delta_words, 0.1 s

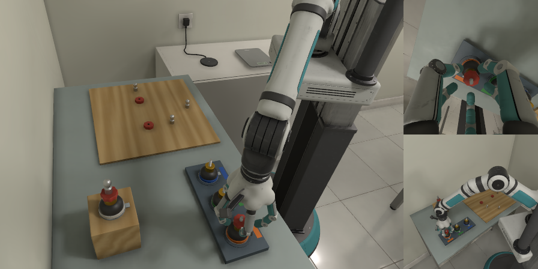R 143 576 403, 0 100 0, 4 0 100, 57, tips 0 -36 147, 34 -12 147, 22 29 147, -22 30 147, -35 -11 147. Base. Camera 668, 5 64 77, 100 -8 0

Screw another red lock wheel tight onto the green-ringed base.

R left 1 up 27 away 2 ccw 9 open 3t500498500i502500500m501501500r500501500l498499500 B500500500
